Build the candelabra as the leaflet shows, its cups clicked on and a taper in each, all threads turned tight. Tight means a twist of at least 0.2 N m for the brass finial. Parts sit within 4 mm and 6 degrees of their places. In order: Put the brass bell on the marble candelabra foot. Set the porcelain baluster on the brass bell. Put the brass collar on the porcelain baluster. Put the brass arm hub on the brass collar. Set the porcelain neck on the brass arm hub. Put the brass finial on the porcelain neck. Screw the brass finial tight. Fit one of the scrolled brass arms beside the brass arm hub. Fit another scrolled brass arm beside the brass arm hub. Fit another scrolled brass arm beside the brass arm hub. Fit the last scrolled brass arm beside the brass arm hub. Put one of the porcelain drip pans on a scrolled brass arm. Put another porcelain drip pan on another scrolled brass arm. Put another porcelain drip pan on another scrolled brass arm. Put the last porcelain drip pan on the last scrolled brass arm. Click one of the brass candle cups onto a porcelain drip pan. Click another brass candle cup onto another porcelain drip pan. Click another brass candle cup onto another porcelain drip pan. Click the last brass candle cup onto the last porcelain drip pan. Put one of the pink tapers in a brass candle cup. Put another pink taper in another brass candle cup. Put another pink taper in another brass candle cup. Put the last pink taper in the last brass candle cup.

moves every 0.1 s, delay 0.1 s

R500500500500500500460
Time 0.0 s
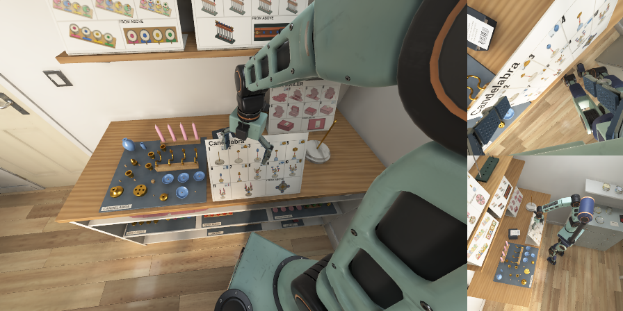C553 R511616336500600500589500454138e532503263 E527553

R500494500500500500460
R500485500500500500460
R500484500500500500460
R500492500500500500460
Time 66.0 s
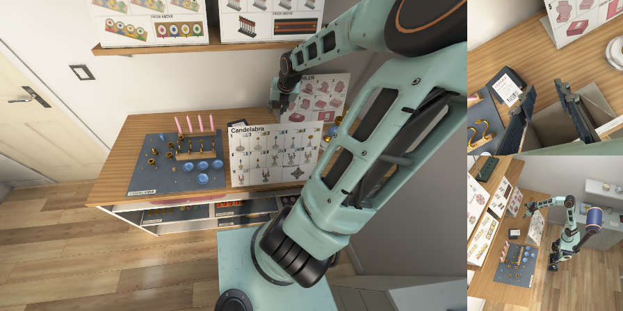C553 R548614399507590543599499485041e553508293 E493553

R445510496501491501500
R447511496501491500500
R447512496502491500500
R446512496502491501500
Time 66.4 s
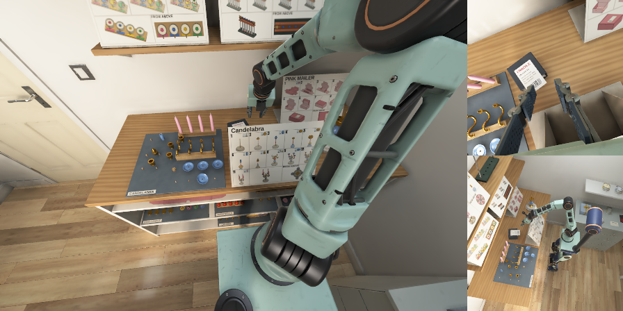C553 R525619397501589545600499498041e545507295 E493553

R446512496501491501500e488504513
R447512496501491500500e487505514
R445513496502491500500
R445513497502491501500
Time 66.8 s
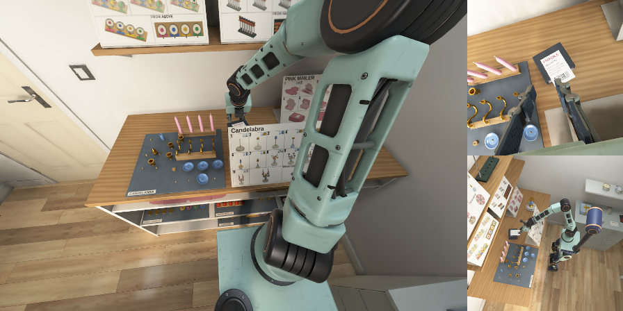C553 R501624396495588547599499512041e539509300 E493553

R445513497501491501500
R447513499501491501500
R446514500502491501500
R447515501502491501500e478514519
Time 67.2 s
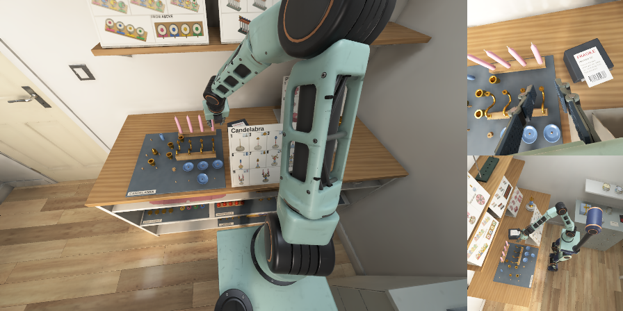C553 R477630395488587548597500525041e529512308 E493553

R447515502502491501500e478517520
R447515504502491501500
R448515505502491501500
R448516506502491501500
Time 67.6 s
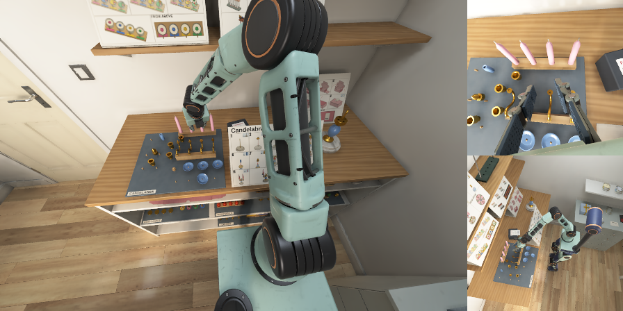C553 R454637396481586548592500538041e519520316 E493553

R449517507502491501500
R449517508502491502500
R449517510502491502500e480531521
R451518511502491501500
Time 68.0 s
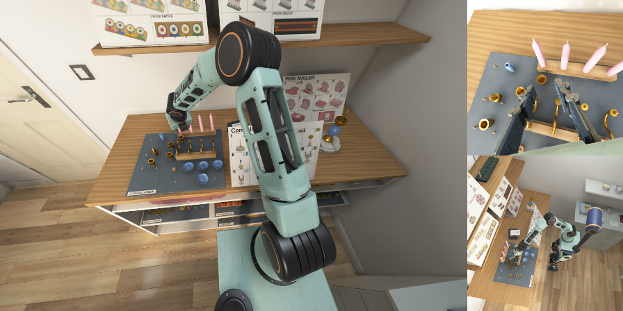C553 R431644400473584546587500550041e508531325 E493553

R450519513502491501500
R451519514502491502500
R453518514502491502500
R463515513502493502500
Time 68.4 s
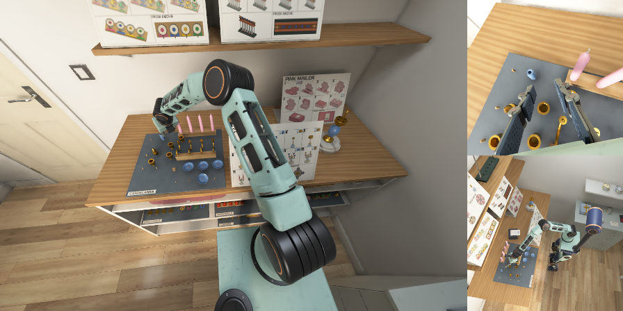C553 R409653405466583544579500562041e498548334 E493553

R473511510502495502500
R486505506
R496501503
hold
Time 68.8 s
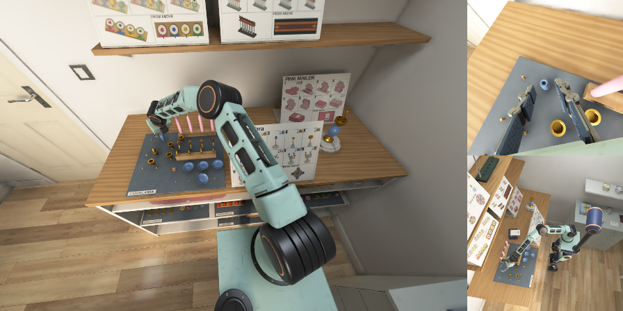C553 R399657408462582543575500566041e492561337 E493553

hold
hold
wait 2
R500500501
hold
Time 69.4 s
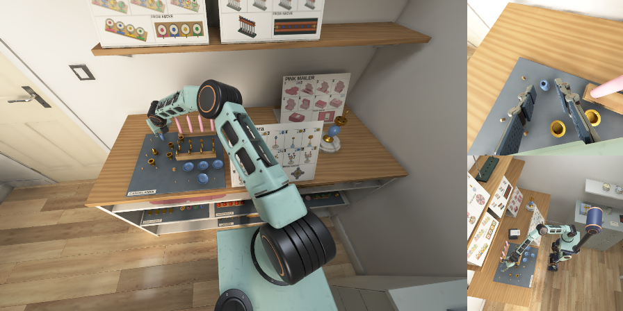C553 R399657409462582543575500566041e492561337 E493553

hold
hold
R497510502
R493520505
R492523506499500500500
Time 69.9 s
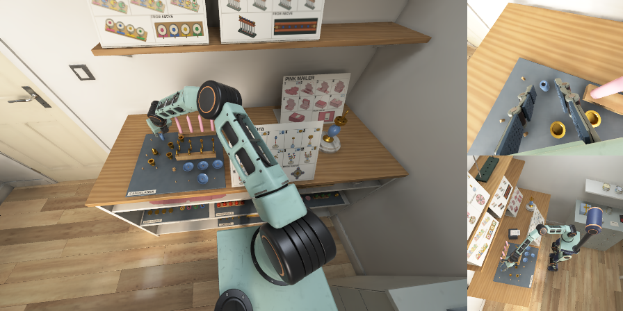C553 R398658409462582543575500566041e491562337 E493553

R493519506
R495516505
R496513503
R497507502
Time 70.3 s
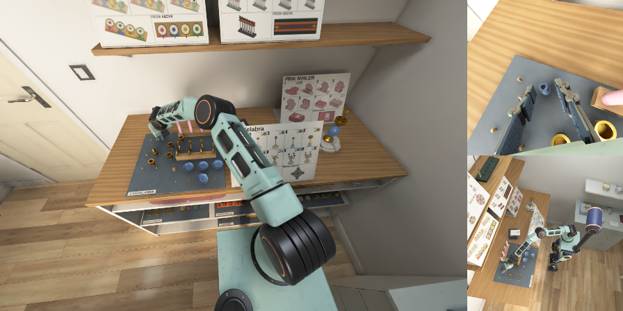C553 R395668412462582542575500566041e488572338 E493553

hold
hold
R501500500500500500468
hold
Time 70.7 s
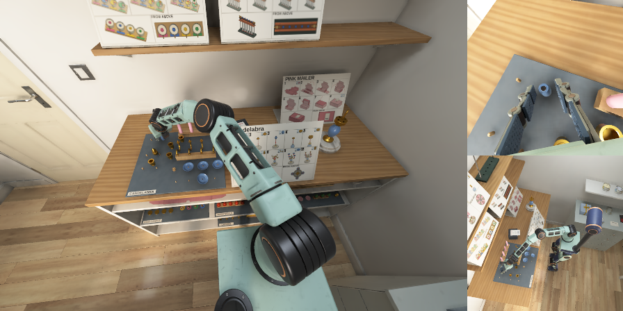C553 R394669412462582542575500566041e487574338 E493553

R500500500
hold
hold
hold
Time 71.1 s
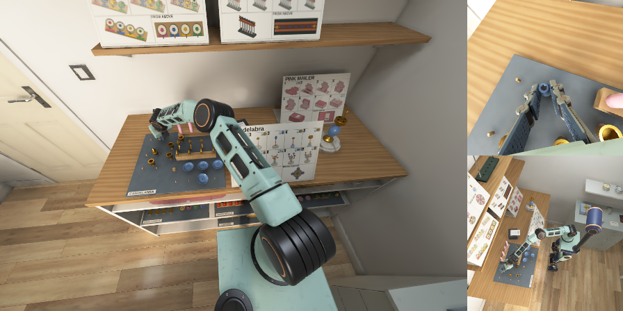C553 R395669412462582542575500566020e487574338 E493553

hold
hold
R500492500
R502483500e506489501
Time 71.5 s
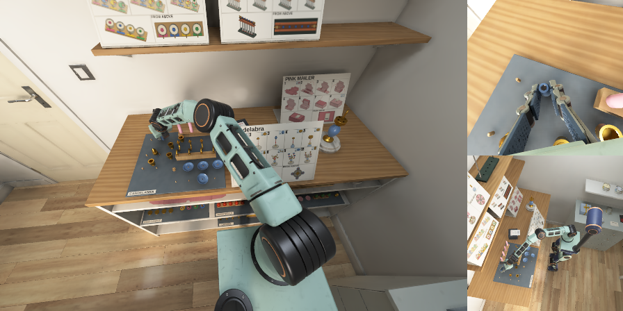C553 R395669412462582542575500566020e487574338 E493553

R510473498500501499500e513478501
R521471495499503499500
R535473492499505499500
R545478489498507499500
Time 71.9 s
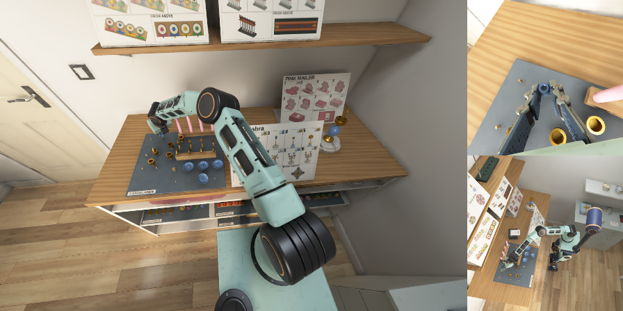C553 R399659411463582543576500565020e492564338 E493553

R550481489498507499500
R551482489498507498500
R551482489497508498500
R551482489497508498500e526466486
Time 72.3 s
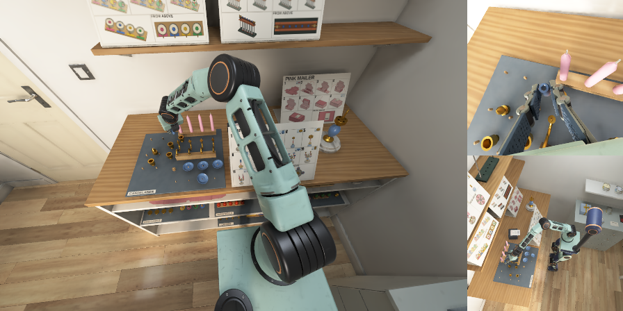C553 R420650406469583546583500556020e502543333 E493553

R551482490498508498500e526469485
R551482491498508499500e525471482
R552482492499508499500e525473481
R552483493499508499500
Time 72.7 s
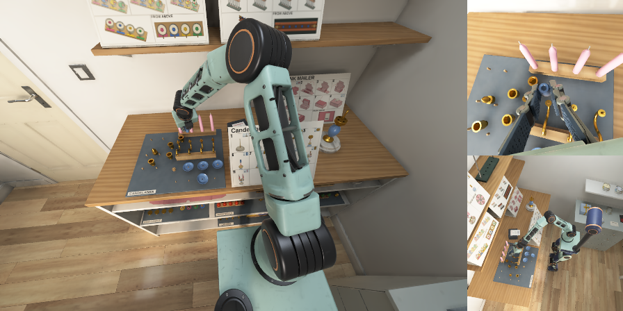C553 R442642401475585547589500546020e513529325 E493553

R552483494499509499500
R552483495499509499500
R552483495499509499500
R553483496499509500500
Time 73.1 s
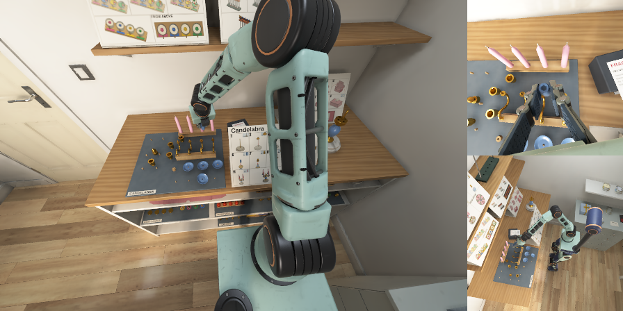C553 R465634398482585549594500534020e523518315 E493553

R552484497500509500500
R553484498500509499500
R553484499500509499500
R553484500501509500500e520490479
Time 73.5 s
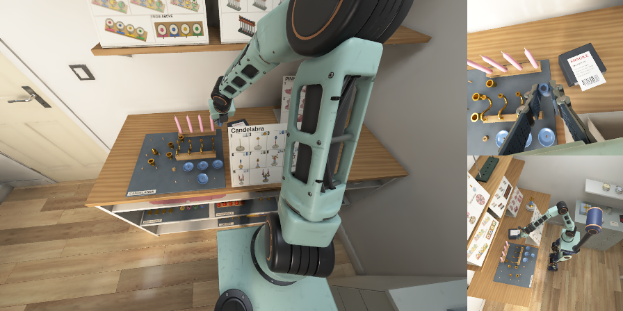C553 R488627396489585551598500521020e532510304 E493553

R553485501501509500500
R554485502501510500500
R553486502501509500500
R554486502501509500500
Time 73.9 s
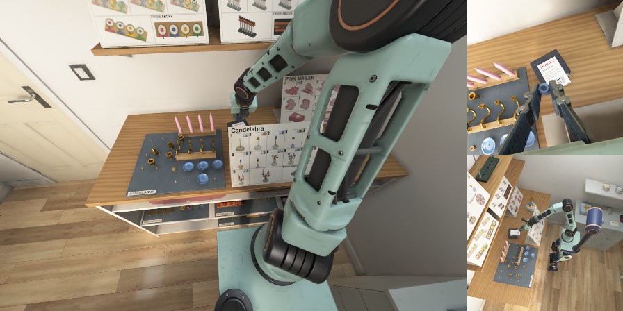C553 R511620396496584553600500508020e539506295 E493553

R554487502501510499500
R554488503501510499500
R554488503502509499500
R555489503501509500500
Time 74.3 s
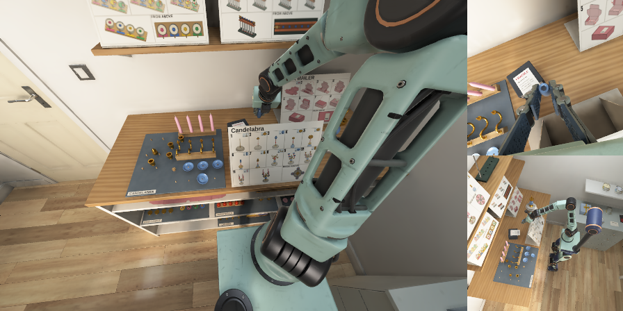C553 R535614397504584555600500493020e544505289 E493553

R555490503501509500500
R554492504501509499500e515502497
R554493504501509499500
R555493504501509499500
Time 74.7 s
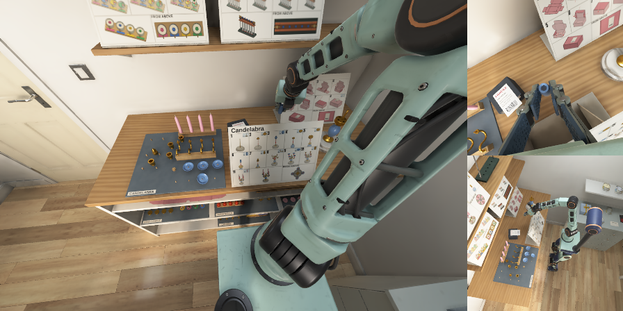C553 R559610398511583555598500480020e550505286 E493553

R554494504501509499500
R555494505500509499500
R555496505500509500500
R555497505501509500500
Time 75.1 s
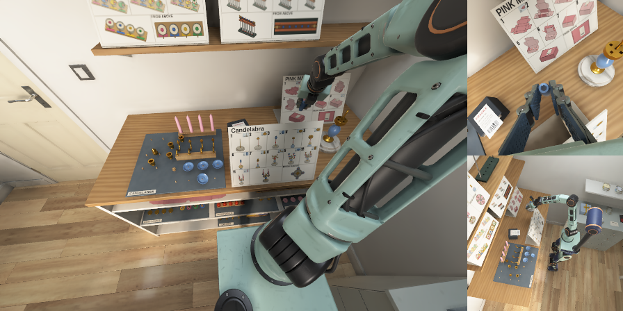C553 R583607400519582553595499467020e557507287 E493553

R555497505501509499500
R554497505500509499500e521512509
R554498506500509499500
R555498505501509500500
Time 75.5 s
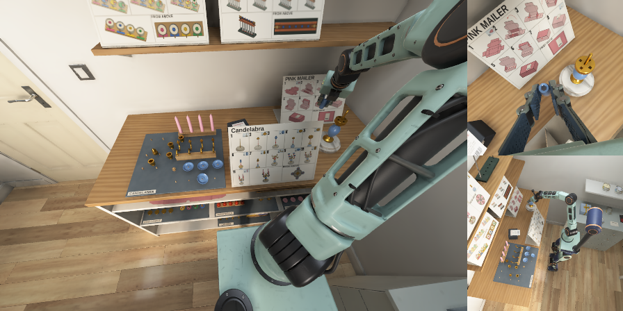C553 R608606403526582550589499455020e567512291 E493553

R554497505501508499500
R553497505500508499500
R543499505500507499500
R531499503501505499500
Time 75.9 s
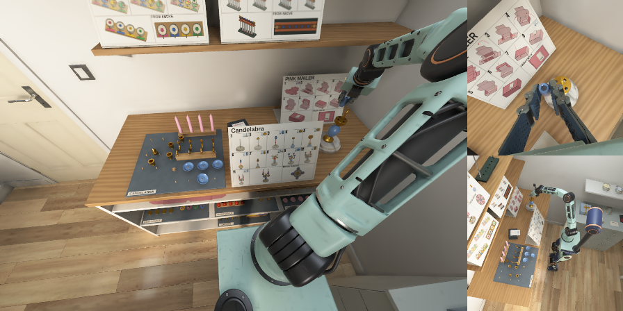C553 R631605405532582547583499444020e576520296 E493553

R516498501501503499500
R504499500
hold
hold
